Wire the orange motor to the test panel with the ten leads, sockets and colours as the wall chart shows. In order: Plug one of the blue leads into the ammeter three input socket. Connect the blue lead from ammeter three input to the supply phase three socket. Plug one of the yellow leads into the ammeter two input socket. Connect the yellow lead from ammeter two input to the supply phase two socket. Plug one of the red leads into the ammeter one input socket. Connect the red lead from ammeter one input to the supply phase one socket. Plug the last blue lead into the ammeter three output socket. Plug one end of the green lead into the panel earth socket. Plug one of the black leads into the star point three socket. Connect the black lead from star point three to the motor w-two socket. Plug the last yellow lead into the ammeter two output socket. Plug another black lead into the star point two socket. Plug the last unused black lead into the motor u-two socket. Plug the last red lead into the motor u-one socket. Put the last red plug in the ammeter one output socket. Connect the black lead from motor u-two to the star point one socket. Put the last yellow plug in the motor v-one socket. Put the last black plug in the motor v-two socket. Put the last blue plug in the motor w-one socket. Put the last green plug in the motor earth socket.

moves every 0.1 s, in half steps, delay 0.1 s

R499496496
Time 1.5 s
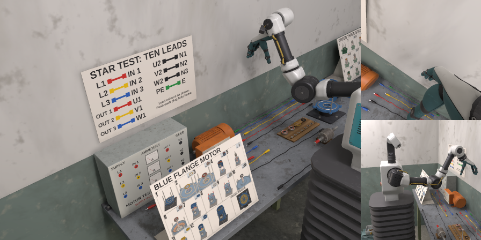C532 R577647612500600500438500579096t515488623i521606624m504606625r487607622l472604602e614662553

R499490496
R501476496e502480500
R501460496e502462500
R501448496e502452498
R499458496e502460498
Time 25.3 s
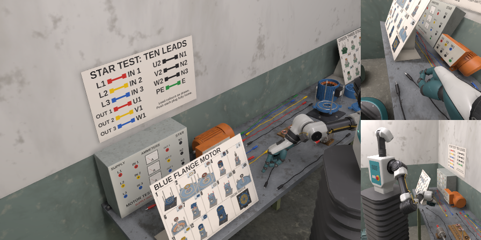C532 R582740526497596473401500512000t533578594i528607624m505540564r490537559l478537554e687683539

hold
hold
hold
hold
hold
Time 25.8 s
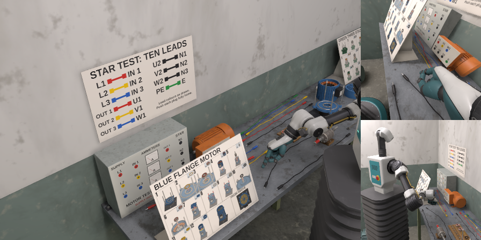C532 R582738528496596472401500512000t533578594i528607624m505540564r490537559l478537554e686676546

hold
hold
R496500499
hold
hold
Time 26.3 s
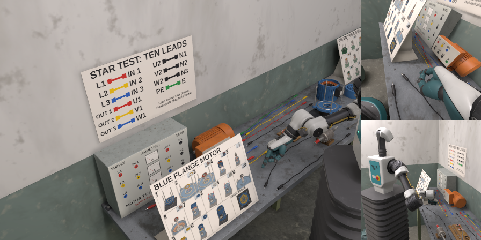C532 R582738529496596472401500512000t533578594i528607624m505540564r490537559l478537554e686677546

hold
Rt500499502i500503498
Rt499486515i497503499m500500501
Rt495461529i492501499m501501505r500501501l500500501
Rt489434529i491500500m501501506r500501503l501500501
Rt487432517i492498500m501502508r500502506l501501504
Rt486445501i494498500m500502505
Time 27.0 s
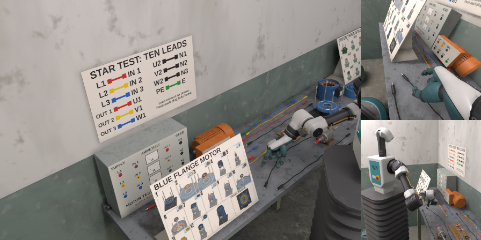C532 R582738529496596472401500512028t526531626i520607623m506541569r490538561l478537555e686677546

Rt491469496i496499500m500503504
Rm500502502
Rr500501501l500501501
hold
Rt500499500
R495498497502500500500t500514501i500490502
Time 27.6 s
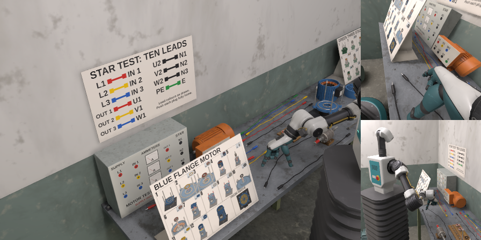C532 R582738529496596472401500512072t515488623i515606624m506544574r490540565l479539559e686677546

R490494498503500505500t500513501i500488502
R482486496506500511500t500514501i500484498
R475480495509500518500i500488493
R468474496511500525500t500502498i500487485
R464470495512500529500t500505494i501489485
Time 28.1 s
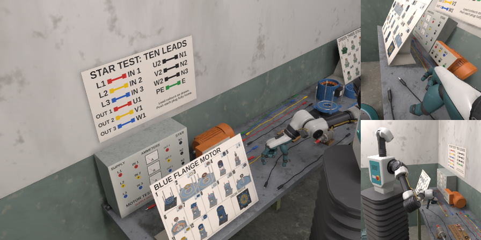C532 R578735529487596477401490512046t515504625i515586621m506544574r490540566l479539559e687680542

R464468495514500529500t501510486i501490490
R464468495514502529500t501511483i502490496
R468470497513502527500t500510487i501490499
R476478497510500520500t501510494i501495500
R482486498507500514500t501510498i501495500
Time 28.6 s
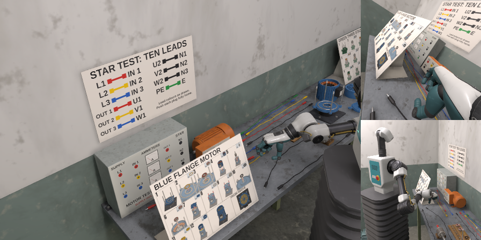C532 R569727529463592488407464509024t516517607i517569608m506544574r490540566l479539559e689689530

R490492498t500505499i500498499
Rt500504498i501492497m500500498r500500499l500500499
Rt500501500i500499500m500499500r500500501l500500501
Rt501502501
Rt501503501m500500501
R496498499502500500500t501506498i501494498m500501499r500500499l501500499
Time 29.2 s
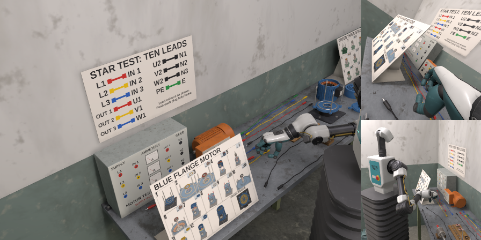C532 R568726529459591491409460509013t517526606i518564607m506543574r490540566l478539560e689691527

R493496507510498502500t500502500i499500500m500501500r499500500l501500500
R487490516519494506500i500501500
R480486527529490508500
R474480536541488510500
R469472543552484513500
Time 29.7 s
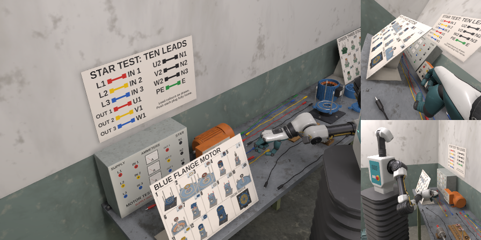C532 R566725532456590500410456500010t517529607i518565607m506544574r490540566l479539560e688691529

R464464548562482517500
R459456551572478519500
R457448550582474519500
R453438550594472519500
R450432543600470519500
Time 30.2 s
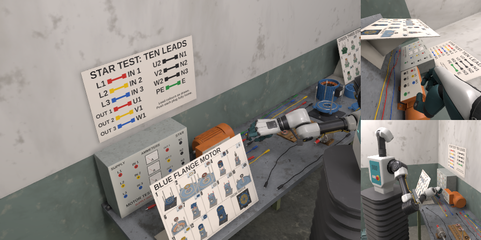C532 R556714547441570539421457457011t517529607i518565607m506544574r490540566l479539560e682688537

R450428535607466518500
R450426524615464517500
R452428515621462517500
R456436505624460513500
R460446498625460509500
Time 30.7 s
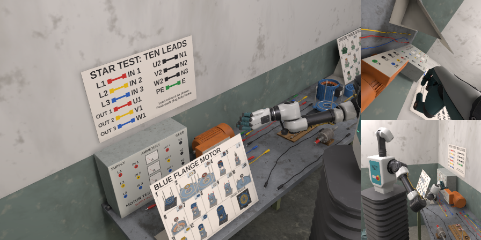C532 R544693557417506556445514418011t517529607i518565607m506544574r490540566l479539560e674683548

R463458492627458508500
R469474492626458503500
R476490497623458499500
R482504507621458496500
R490516518616458491500
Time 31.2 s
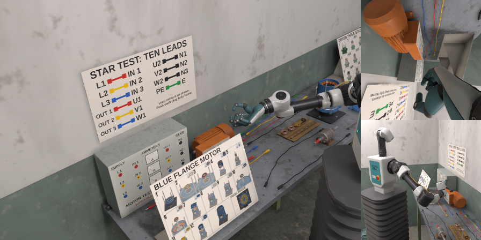C532 R535683554406466500468587464011t517529607i518565607m506544574r490540566l479539560e666673559

R496526530611460486500
R503530544606462483500
R509530555594466479500
R515528566588470477500
R518524571579474475500
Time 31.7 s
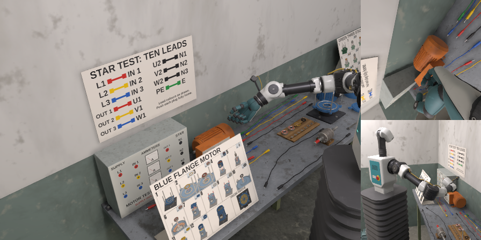C532 R536692562415506448478586546011t517529607i518565607m506544574r490540566l479539560e660662566

R522518572569478473500
R523512568558482475500
R524508564548486477500
R522502553539488481500
R518498542529492486500
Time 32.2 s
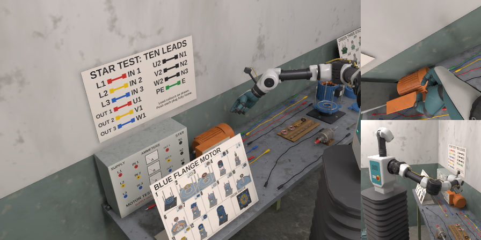C532 R542699581432554450480552583011t517529607i518565607m506544574r490540566l479539560e658653570

R513498527520494490500
R505498513511498494500
R501498504
hold
hold
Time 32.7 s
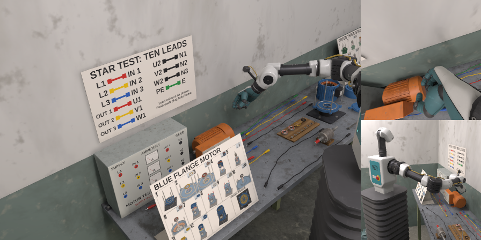C532 R545700589439567457480539590011t517529607i518565607m506544574r490540566l479539560e657650570

R499496496
hold
hold
R501494494
hold
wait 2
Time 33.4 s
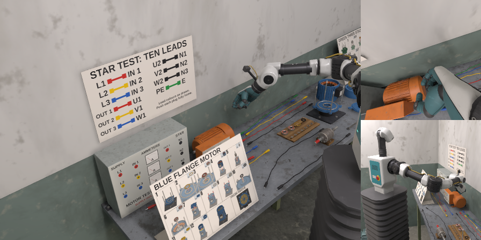C532 R545699588439567457480539590011t517529607i518565607m506544574r490540566l479539560e657649571

R502504500503498496500
R507514507507498495500
R511530517512496492500
R515546526518492490500
R520560533523490486500
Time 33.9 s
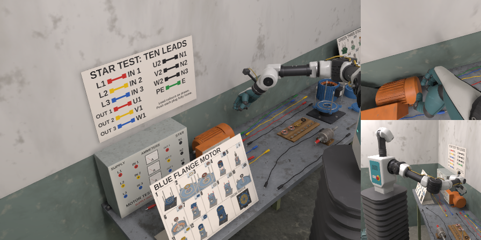C532 R547704591443572460479535591011t517529607i518565607m506544574r490540566l479539560e657651570

R523568535528488483500
R523572535528488483500
R520572533528488483500
R515572528528488483500
R508574522528486483500
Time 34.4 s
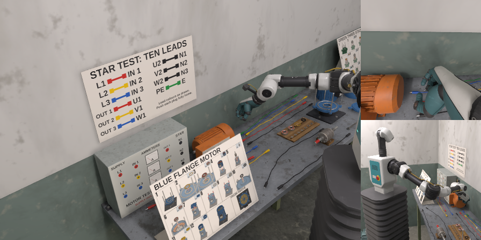C532 R553724601459587473472516595011t517529607i518565607m506544574r490540566l479539560e656664566

R501574516526486485500
R496572511526486485500
R493562505518488490500
R492550498512492492500
R495534497
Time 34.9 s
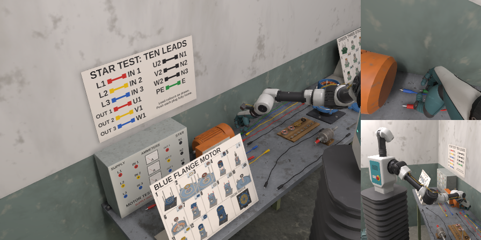C532 R554743606472595487462502592011t517529607i518565607m506544574r490540566l479539560e649678559

R495520495504500499500
hold
hold
R500496498
hold
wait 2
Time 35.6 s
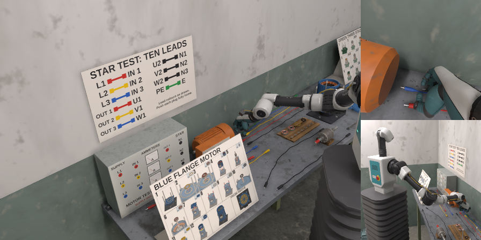C532 R553747605474596489461500592011t517529607i518565607m506544574r490540566l479539560e647682556

hold
hold
R502496500
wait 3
R487498491
R474504487500502500500
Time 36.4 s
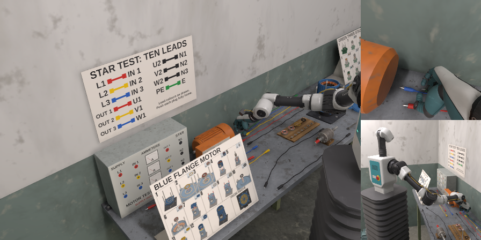C532 R553747606474596489461500592011t517529607i518565607m506544574r490540566l479539560e647682556

R469514483
R471522484
R482526488
R493522494
R502516498500502502500
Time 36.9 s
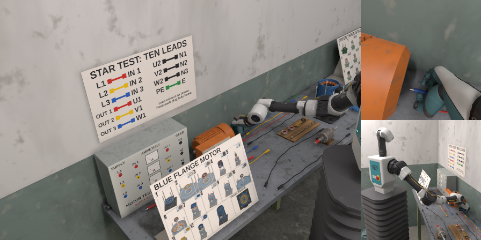C532 R547753603474596489462500592011t517529607i518565607m506544574r490540566l479539560e640687552

R502508498
R501502496
hold
hold
Rt500505500i500496501
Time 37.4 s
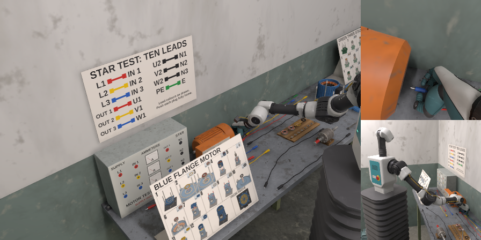C532 R547755603473595489463500593010t518529607i518565607m506544574r490540566l479539560e639688551

hold
Ri500495500
Rt500502500i501494500
hold
Rt500501500i501495500
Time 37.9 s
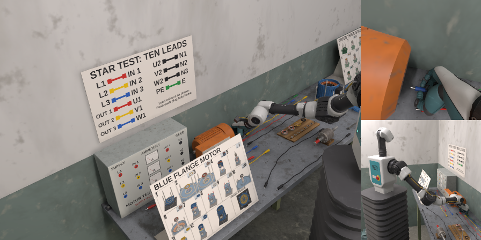C532 R547755603473596489463500593002t518534607i518559608m506544574r490540566l479539560e639688551

Rt500498499i500499499
Rt500506496i501493495m500500499r500500498l500500498
Rt502514492i503487491m500500497r500500497l500500497
Rt503519489i504483489l501500497
Rt502518490m500500497r500500497l501501497
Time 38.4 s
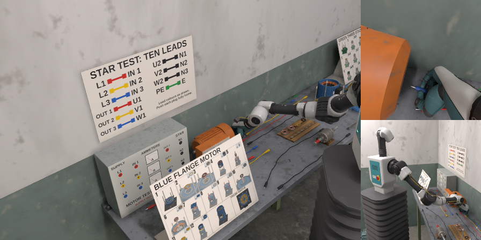C532 R547755603473596489463500593000t518535605i519555606m507544572r490540564l479539558e639688551

Rt501515492i503486492m500500497r500500497
R500496498t500510495i502490495m500500497l500500498
Rt500507496i502492496m500500497r500500497l500500498
Rt500508496m500500497l500500498
Rm500500497r500501497l500501498
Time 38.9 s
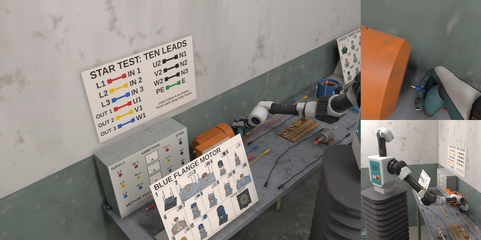C532 R547755603473595489463500593000t519535606i520555608m507544568r490540560l479540554e639688551

hold
Rm500500497r500501498l500501498
Rt500504498i500496498m500500499r500500499l500500499
Rt501500500i500499500m500500501r500499501l500499501
Rt500498500i500502500l500499501
Rt500496501i500505500
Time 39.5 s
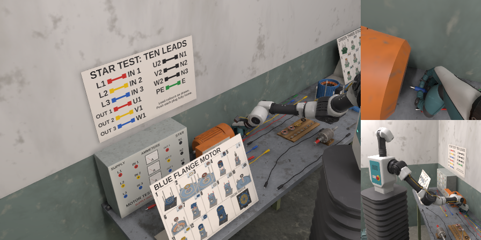C532 R547755603473596489463500593000t518535606i521555608m507544564r490540558l478540552e639688551

Rt499493500i499510500m500500503r500500502l501500502
Rt499493500i498509500m500499505
Rt499494501m500500506r500501504
Rt499497500i498501500m500500505r500500504l500500502
R501494496m500500504r500500504
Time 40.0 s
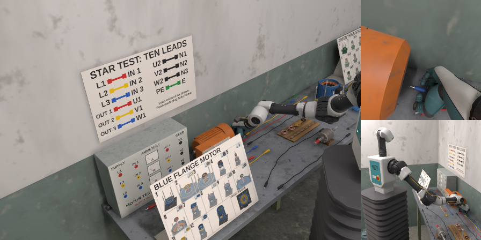C532 R547755603473596489463500593013t518527606i519565608m507543570r490540561l479540555e639688551

R501488496r500500502l500500502
R504480499t500501500r500500502l500500502
R510470502t500503500
R519468506l500500502
R529466510
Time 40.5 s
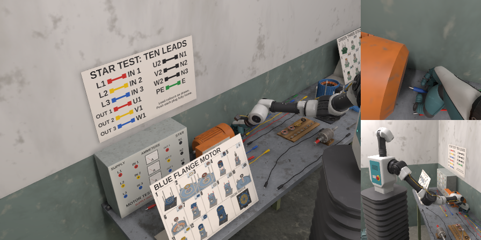C532 R548752603473596489463500593013t517527606i518565608m507543574r490540565l478540558e641686553

R531474510
R523480507l501499501
R512488500
hold
R501496496
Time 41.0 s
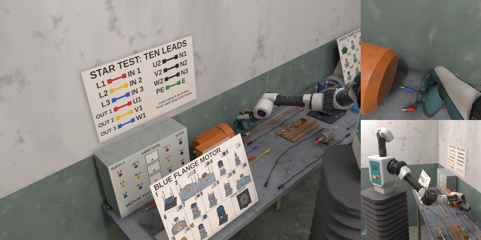C532 R553747606472595489463500593011t517529606i518565608m507543574r490540566l479539560e648681557

hold
hold
R500496498
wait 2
R500492500500494500500
R500486502500488500500
R499488506500482500500
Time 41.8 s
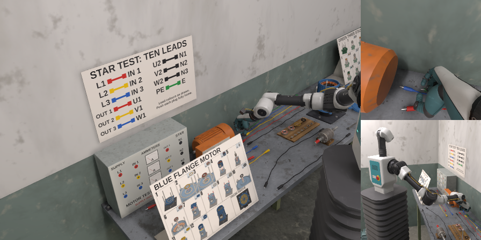C532 R554746606473596488460500592011t517529606i518565608m507543574r490540566l479539560e648681557

R497496505500480500500
R496504501502486500500
R496510497
R497506495500498500500
R499500496
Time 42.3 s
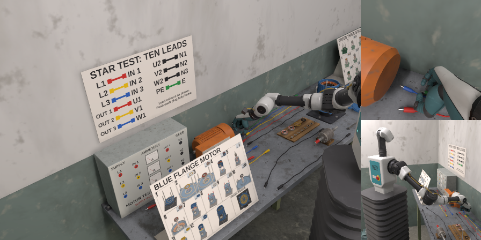C532 R553747607475596485450500587011t517529606i518565608m507543574r490540566l479539560e647681557

hold
hold
hold
R488500489
R475504481
R466512475
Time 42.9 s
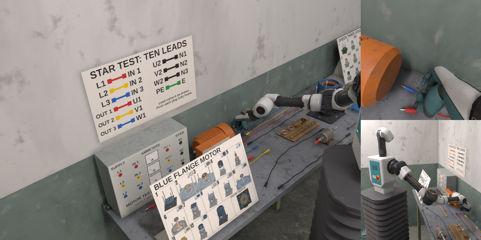C532 R551748606475596485450500586011t517529606i518565608m507543574r490540566l479539560e646682556

R468520477502502500500
R480524486
R493522493
R503516496
R502510498
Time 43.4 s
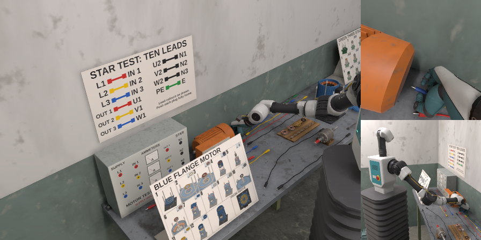C532 R546754602475596486450500587011t517529606i518565608m507543574r490540566l479539560e639687552

hold
hold
hold
Rt500505500i500495500
hold
Ri500495500
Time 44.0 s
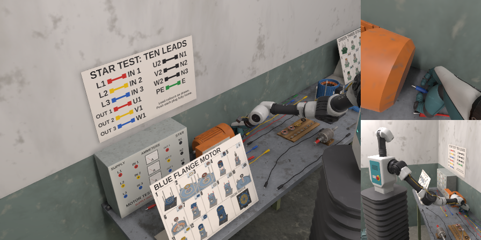C532 R546755602474596486450500587009t517529606i518564608m507543574r490540566l479539560e639687552

Ri501495500
Rt500501500i500495500
Rt500498500i500495500
Rt500496500i500497500
Rt501506496i501494496m500500499r500501499l500500499
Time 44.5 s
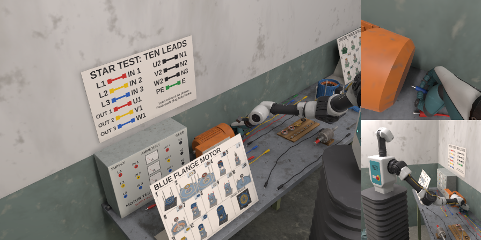C532 R546755603474596486450500587002t517533607i518556608m507543574r490540566l479539560e639687552

Rt502515492i503488491m500500497r500500497l500500497
Rt503522488i504483487l501500497
Rt502519490m500500497r500500497
Rt502519490i504481487m500500497r500500497l501501497
Rt502517491i504482487m500500497
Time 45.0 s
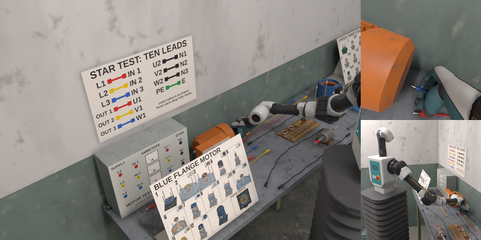C532 R546755603474596486450500587000t518535605i519555608m507543571r490540563l479539557e639687552

Rt501512494i503486490m500500497r500500497
Rt500508496i502490493m500500497r500500497l500500498
Rt500507496m500500497l500500498
R500492498m500500497r500501497l500500498
R500484498m500500497l500501498
